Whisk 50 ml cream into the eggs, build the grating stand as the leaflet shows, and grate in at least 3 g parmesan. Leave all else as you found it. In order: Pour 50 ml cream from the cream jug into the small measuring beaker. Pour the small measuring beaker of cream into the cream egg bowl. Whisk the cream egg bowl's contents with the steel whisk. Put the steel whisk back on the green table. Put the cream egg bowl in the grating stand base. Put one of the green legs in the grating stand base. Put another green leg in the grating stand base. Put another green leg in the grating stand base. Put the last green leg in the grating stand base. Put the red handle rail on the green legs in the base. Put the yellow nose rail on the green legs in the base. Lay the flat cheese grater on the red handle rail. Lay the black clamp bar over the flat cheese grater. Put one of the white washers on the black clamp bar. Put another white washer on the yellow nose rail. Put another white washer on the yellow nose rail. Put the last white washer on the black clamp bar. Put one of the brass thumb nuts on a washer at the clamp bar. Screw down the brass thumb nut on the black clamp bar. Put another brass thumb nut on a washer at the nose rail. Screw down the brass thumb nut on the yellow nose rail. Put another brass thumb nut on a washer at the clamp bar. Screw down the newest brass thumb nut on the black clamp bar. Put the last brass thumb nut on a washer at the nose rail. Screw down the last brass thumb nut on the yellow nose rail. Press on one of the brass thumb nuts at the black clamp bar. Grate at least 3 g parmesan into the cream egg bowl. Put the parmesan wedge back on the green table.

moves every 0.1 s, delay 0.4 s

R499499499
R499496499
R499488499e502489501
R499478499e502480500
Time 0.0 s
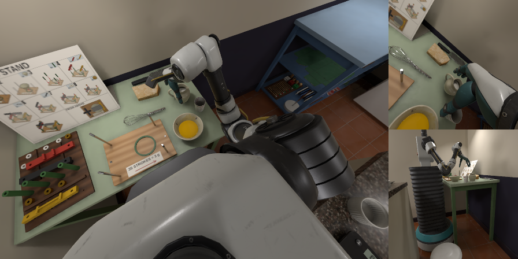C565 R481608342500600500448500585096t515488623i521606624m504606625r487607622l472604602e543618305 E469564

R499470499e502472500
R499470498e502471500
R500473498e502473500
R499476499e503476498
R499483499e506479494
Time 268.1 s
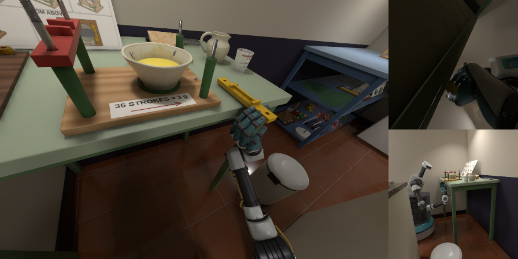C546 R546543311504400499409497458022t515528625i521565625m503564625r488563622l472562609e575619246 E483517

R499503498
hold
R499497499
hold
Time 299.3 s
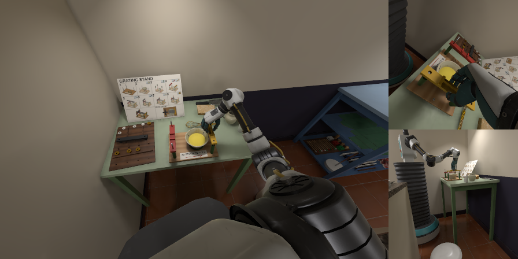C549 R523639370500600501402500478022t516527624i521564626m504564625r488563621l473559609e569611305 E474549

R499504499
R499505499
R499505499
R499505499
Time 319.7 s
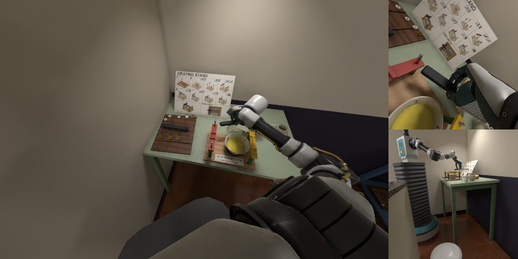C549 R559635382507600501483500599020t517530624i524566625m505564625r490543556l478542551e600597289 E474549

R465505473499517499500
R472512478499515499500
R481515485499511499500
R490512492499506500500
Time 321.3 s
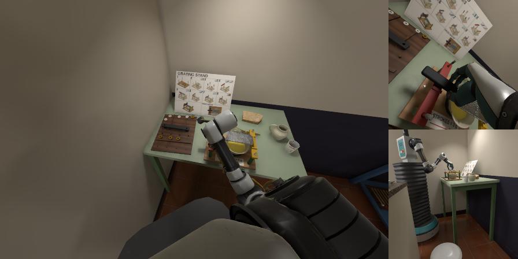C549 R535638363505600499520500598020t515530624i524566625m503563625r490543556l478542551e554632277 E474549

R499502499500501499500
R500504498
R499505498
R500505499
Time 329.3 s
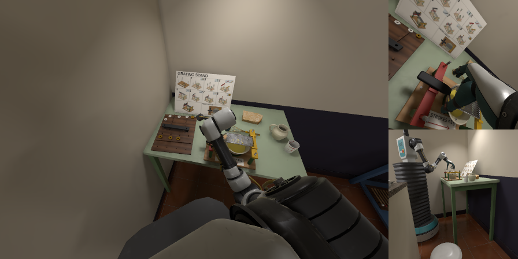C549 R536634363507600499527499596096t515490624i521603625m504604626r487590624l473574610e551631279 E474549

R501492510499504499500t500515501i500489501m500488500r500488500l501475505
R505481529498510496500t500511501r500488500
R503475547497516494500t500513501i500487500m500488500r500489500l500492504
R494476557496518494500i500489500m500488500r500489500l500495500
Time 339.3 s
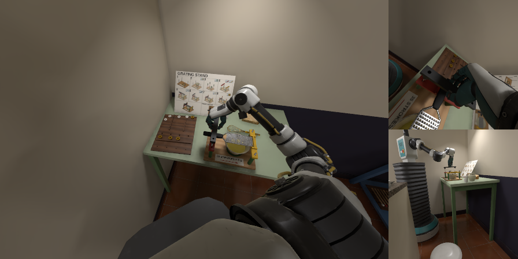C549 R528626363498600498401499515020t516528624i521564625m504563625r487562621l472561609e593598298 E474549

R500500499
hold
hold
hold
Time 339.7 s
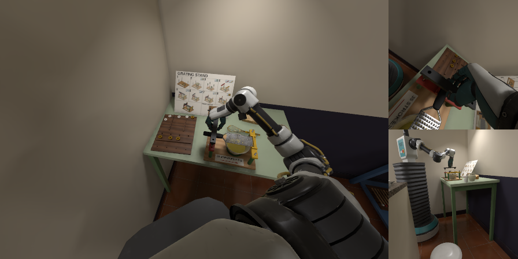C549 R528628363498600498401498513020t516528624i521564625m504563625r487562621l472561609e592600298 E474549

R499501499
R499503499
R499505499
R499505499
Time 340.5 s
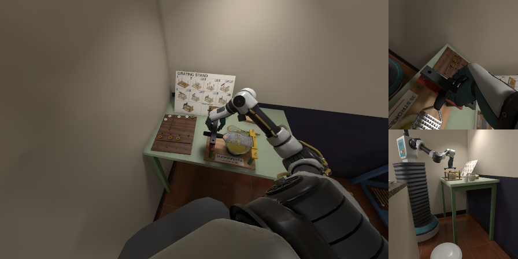C549 R528630364498600498401499514020t516528624i521564625m504564625r487562621l472561609e591601297 E474549

R499505499
R499506499
hold
hold
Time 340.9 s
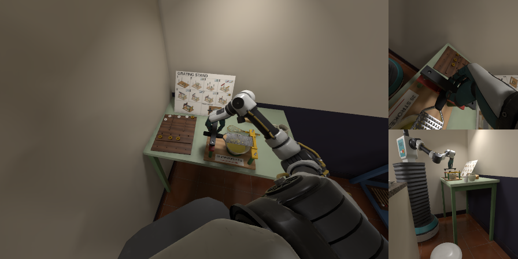C549 R527633364498600498401498514020t516528624i521564625m504563625r487562621l472561609e590603296 E474549

R499499499
Rt499526490
hold
hold
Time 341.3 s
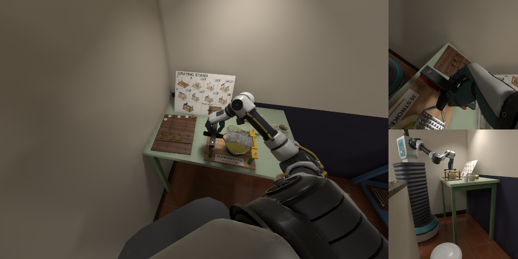C549 R527635364498600498401499514020t515528624i521564625m504563625r487562621l472561609e589604296 E474549

hold
R498498500
hold
hold
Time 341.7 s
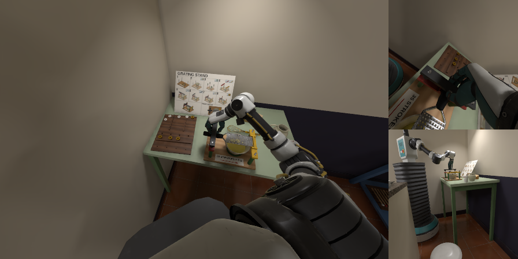C549 R527635364498600498401499514020t515528624i521564625m504563625r487562621l472561609e589604296 E474549

hold
R499499499t503528490i499485495r500497499
R499502499
R499506499
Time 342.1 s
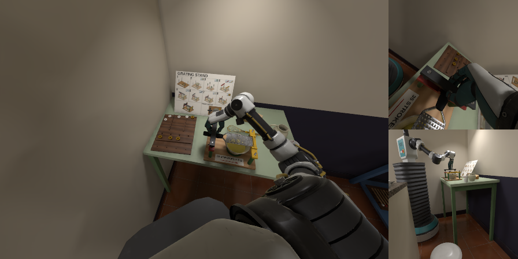C549 R527635364498600498401499513020t515528624i521564625m504563625r487562621l472561609e589604296 E474549

R499508499
R499507499
hold
hold
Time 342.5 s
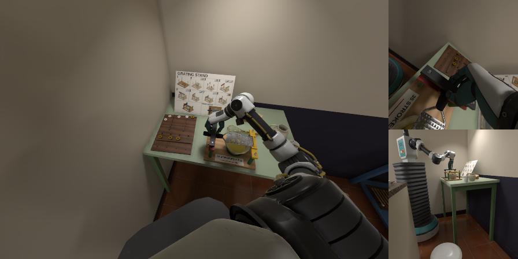C549 R527636364498600498401499513020t516529624i520564625m504564625r487562621l472561609e589605296 E474549

hold
R499500500t501523492i500487496m500494498r501498499
Rt500510497i500494498m500498499r500499500
Rt500499500i500501500m500501500r500501500l500501500
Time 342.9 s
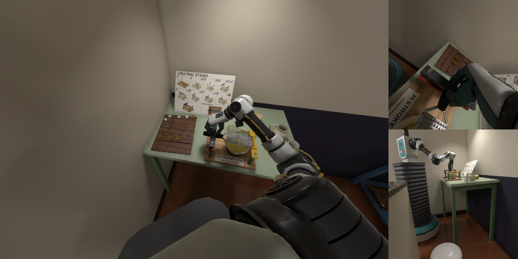C549 R527638364498600498401499513020t516529624i520564625m504564625r487562621l472561609e588606295 E474549

Rt500497500i500503500m500503500r500503500l500503500
Rt500495500i500504500m500505500r500505500l500505500
Rt499492500i500508500m500509500r500509500l500510500
Rt499492500m500507500l500511500
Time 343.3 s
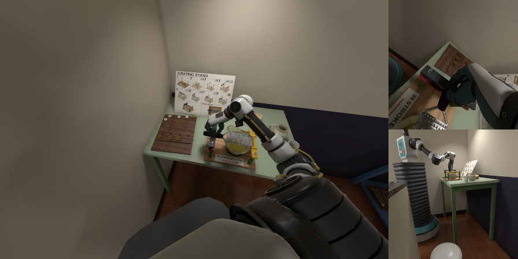C549 R527638364498600498401499513021t516528624i520565625m504564625r487563621l472561609e588606295 E474549

Rt499492501l500509500
Rt499494501m501502500
Ri501499500m501500500
hold
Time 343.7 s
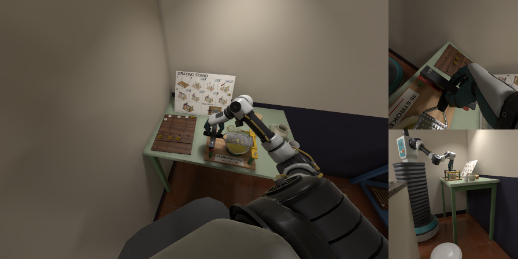C549 R527638364498600498401499513033t516523624i520571626m504571625r487570621l472568609e588606295 E474549

Rm500499500
Rt499498500
Rt499499500
R500496499
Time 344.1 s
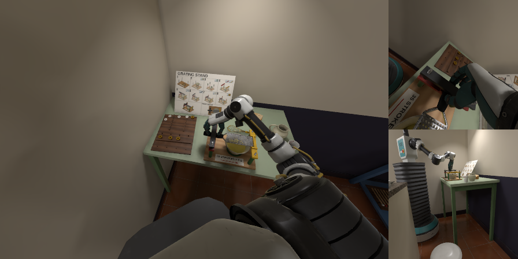C549 R527638364498600498401499513040t515519624i521573626m504574625r487573621l472575609e588606295 E474549

R500485499
R500478499500500499500t499500500
R499481500t500502500
hold
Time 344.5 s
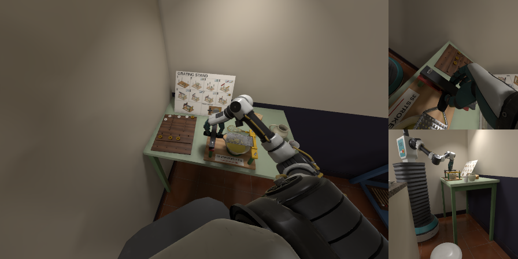C549 R527638364499600498401499514039t515519624i521573626m504573625r487573621l472575609e588606295 E474549

Rt501502500
R499499499
hold
Rt500498501i499504501m500498499
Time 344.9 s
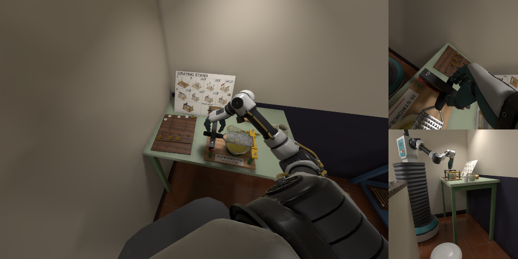C549 R527632364499600498401500513038t514520624i521573626m504573625r487573621l472575609e589603297 E474549

Rt500489502i498513502m500485490r501490496l501497499
Rt500478501i496524500m501476474r501477482l504481493
Rt500473498i495527497m502474459r502470462l507466476
Rt500478496i496519496m503486462r502478452l505470459
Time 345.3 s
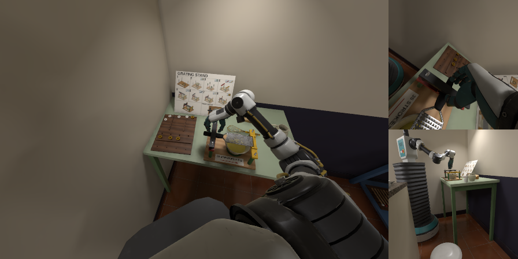C549 R527632364499600498401500514038t515520624i521573626m504573625r487573621l472575609e589603297 E474549

Rt500487497m501495480r502490468l502484460
Ri499503499m500499493l501497478
Rm500500496
Rr500501496l500501496
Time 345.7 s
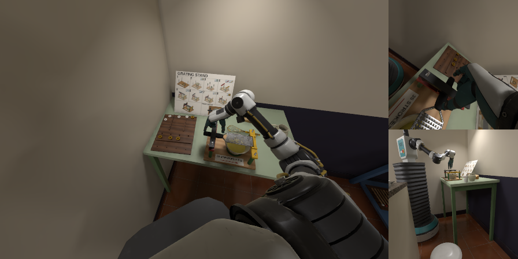C549 R527632364499600498401500514061t515496625i517600625m506545591r489544593l477547594e589603297 E474549

Rl500501497
hold
hold
hold
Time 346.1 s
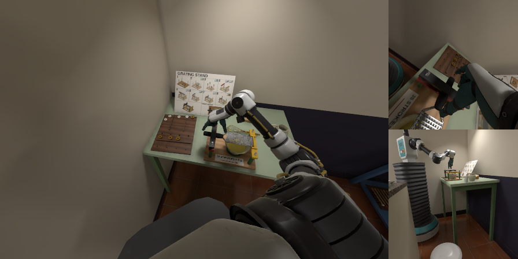C549 R527632364499600498401500514072t515487623i515606624m507543575r490539569l479538562e589603297 E474549

R481501510499506501500t500508502i500486502
R463504520499512501500t500512501i500482498
R449507528498517500500t500512501i500485496
R447509529498519499500t500510499i500487485
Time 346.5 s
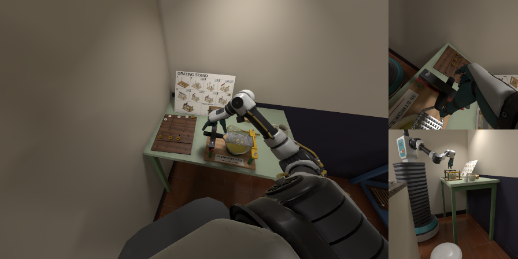C549 R527632364499600498401500514072t515487623i515606624m507543574r490540566l479539560e589603297 E474549

R447511529498520499500t500510493i501489485
R448512528499520499500t500512486i501490489
R450514527499520499500t501511484i502491496
R451516526500520499500t501511488i500498499
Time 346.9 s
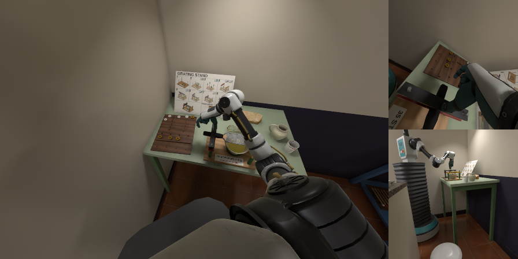C549 R513635373498600496405499531048t515501624i515584619m507543574r490540566l479539560e564617301 E474549

R453519526500520498500t501508496i500499500
R454521525501520498500t500503499i501495498m500500499r500500499l500500499
R458524523502520497500t500502499i500497500m499500500
R462528520503520497500t500503499i500498500
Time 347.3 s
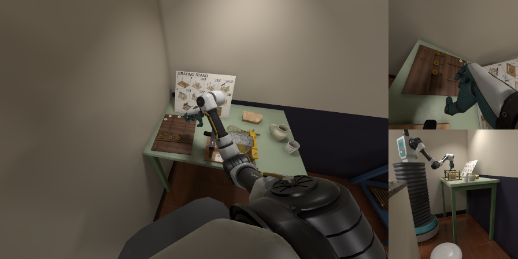C549 R494640383497600494416501554027t516516608i517572608m507543574r490540566l479539560e537620303 E474549

R469535517504516497500
R476539513505512497500t500500499i500498500
R486529507t500505498i501493498m501500498r500501499l500500499
R494513502t501501500i500501500m501500500r500500501l500500501
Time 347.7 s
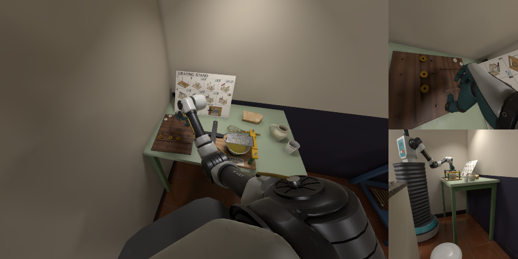C549 R481648391498600494430503571021t516520607i517570607m506543574r490540566l479539559e522617304 E474549

Ri500502501l500500501
Ri499504501
hold
B503500500
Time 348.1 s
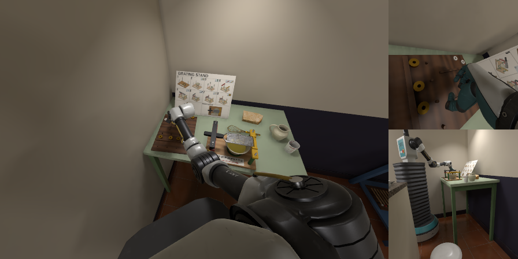C549 R473661396501600498441502580015t516525605i517566607m506543573r490540565l479539559e512614303 E474549

B510501500
B520503501
B530504501
B537504501
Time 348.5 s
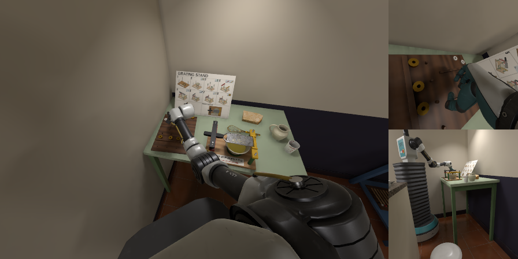C549 R473661396501600499441501580018t517523606i517570608m507543574r490540566l479539560e512614303 E474549

B540505501
B539505501
B536504501
B528503501
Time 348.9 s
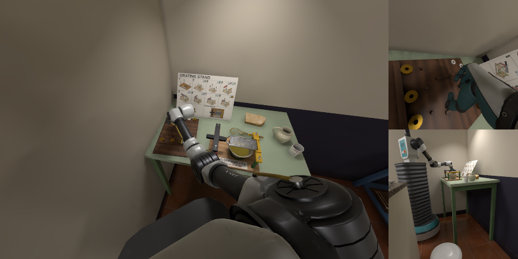C549 R472660397501600499441501580018t517523606i517570608m507543574r490540566l479539560e512614303 E474549

B518502500
B508501500
hold
hold
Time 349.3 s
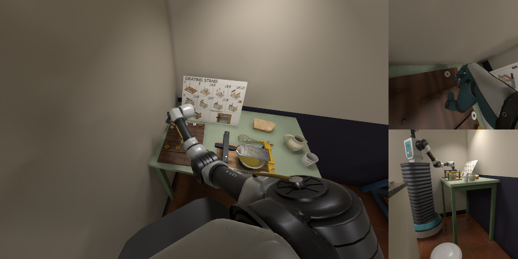C549 R473661395501600499441502580018t517523606i517570608m507543574r490540566l479539560e513614301 E474549

hold
hold
R496501502
R487505507500502500500
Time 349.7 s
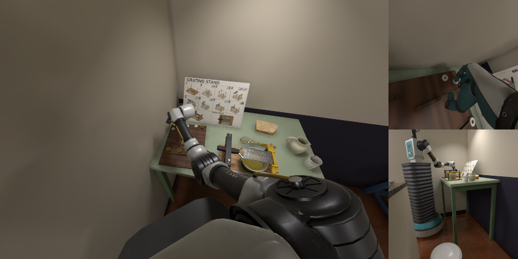C549 R473661395501600499441501580018t517523606i517570608m507543574r490540566l479539560e513615301 E474549

R476510512500505500500
R470514515501506501500
R478509510501504500500
R490503504
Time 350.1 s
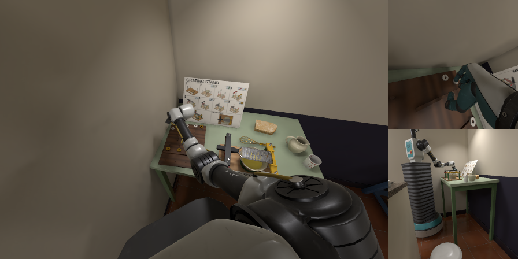C549 R472662397501600499441502581018t517523606i517570608m507543574r490540566l479539560e511613303 E474549

hold
R500498498
hold
hold
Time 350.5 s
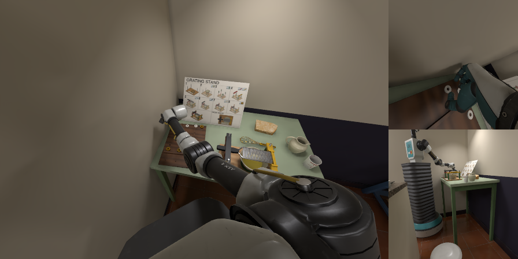C549 R464666401501600499445501584018t517523606i517570608m507543574r490540566l479539560e506605308 E474549

hold
R499498498
hold
hold
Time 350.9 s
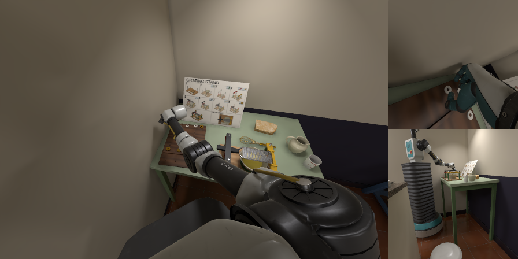C549 R464666401501600499446501584018t517523606i517570608m507543574r490540566l479539560e505605308 E474549

hold
R501504498
R502510497
R502514497
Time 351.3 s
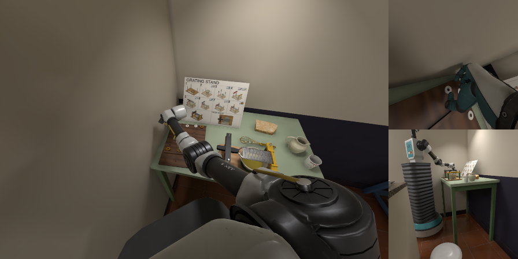C549 R464666401501600499446501584018t517523606i517570608m507543574r490540566l479539560e505605308 E474549

R501512498
R500507499501500501500
hold
hold
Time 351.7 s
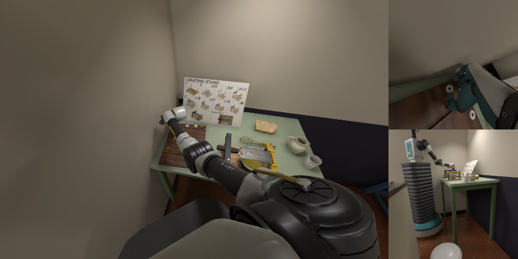C549 R464669401501600499445501584018t517523606i517570608m507543574r490540566l479539560e505605308 E474549

hold
hold
hold
Rt500505500i500495500
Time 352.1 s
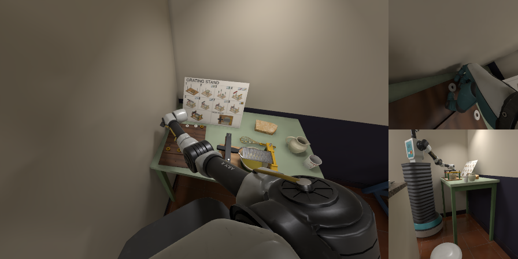C549 R464672401500600500445500584018t517523606i517570608m507543574r490540566l479539560e505605309 E474549

hold
Ri501495500
Rt500502500i500495500
Ri500495500
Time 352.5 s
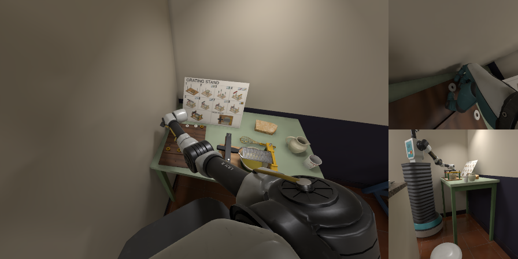C549 R464672401500600500445500584018t517523606i517570608m507543574r490540566l479539560e505605309 E474549

Rt500502500i500495500
Rt500503500i500495500
Ri500495500
Rt500501499i500498499r500500499l500500499
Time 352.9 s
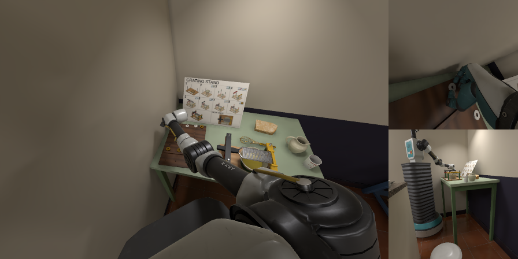C549 R464672401500600500445500584009t517529607i518563608m507543574r490540566l479539560e505605309 E474549

R500500498t501503497i501497497m500500497r500500497l500500497
Rl501500497
Rt501505498i501494498m500500497r500500497
Rm500500497r500500497l501501498
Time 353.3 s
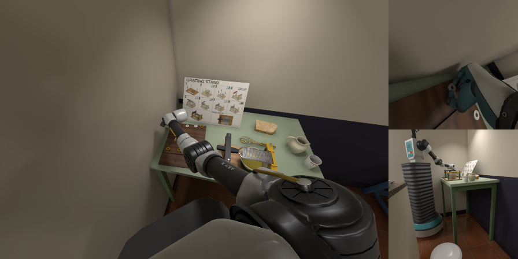C549 R464671401500600500445500584008t517529607i518560609m507543574r490540566l479539560e505605309 E474549

R500500499
Rt500504498m500500497r500500497l500500498
Rm500500497r500500497l500500498
hold
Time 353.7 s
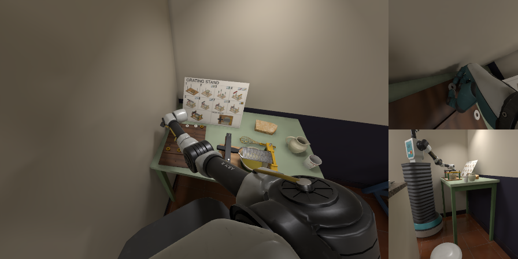C549 R464672401500600500445500584007t518530607i518561608m507543570r490540563l479540556e505605309 E474549

R500500498m500500497r499501498l500501498
hold
hold
Rm500501499r500502499
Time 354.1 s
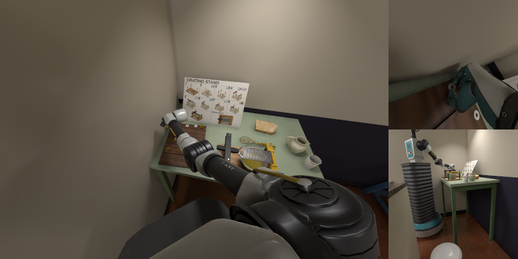C549 R464672401500600500445500584007t518530607i518561608m507543567r491540560l479540554e505605309 E474549

hold
R500494498
R500487498
R504481496500497500500
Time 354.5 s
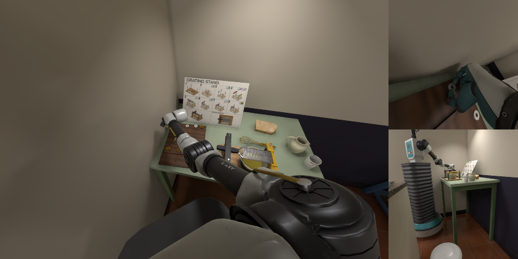C549 R464671401500600500446500584007t518530607i518561608m507543565r490541558l478541553e505605309 E474549

R512478492500491500500
R524480486500486499500
R534481482500483500500
R537485480500482500500
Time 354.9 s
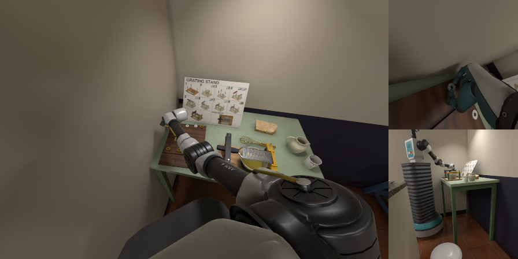C549 R464669401500600500445500584007t518530607i518561609m507544564r490542557l478541553e506606308 E474549

R535486481500481500500
R525490485500485500500
R513494492499491500500
hold
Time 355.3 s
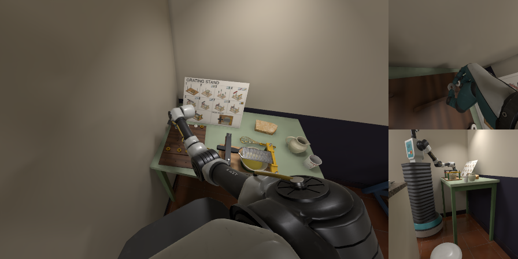C549 R475662395500600500430500571007t518530607i518561609m507544564r490542557l479541553e516615303 E474549

R499498499
hold
hold
hold
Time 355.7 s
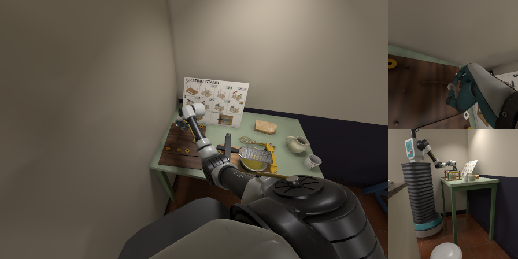C549 R482660392500600500420500561007t518530607i518561609m507544564r490542557l479541553e522618302 E474549

R501498499
R501498500
hold
hold
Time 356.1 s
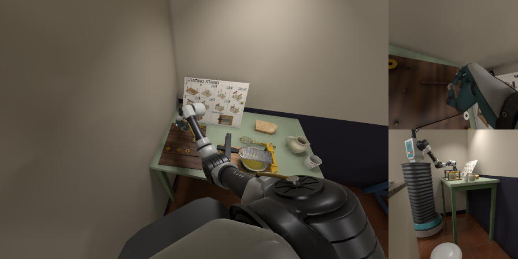C549 R482660392500600499420501560007t518530607i518561609m507544564r490542557l479541553e522618303 E474549

hold
R517492493500493500500
R534486487500486500500
R549480481500482499500
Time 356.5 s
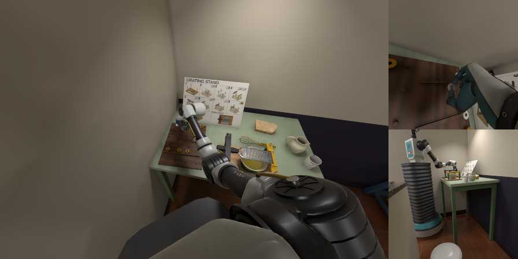C549 R482660392500600499420501561007t518530607i518561609m507544564r490542557l479541553e523618303 E474549

R552478478500481500500
R552476476499481500500
R551475476499481500500
R550474476499481500500
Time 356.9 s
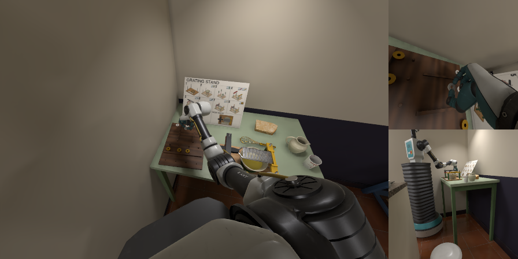C549 R490657389501600499415501552007t518530607i518561609m507544564r490542557l479541553e528619303 E474549

R550474475499481500500
R550473473499481500500
R549473473499481500500t499504498i502494496
R548473472499480500500
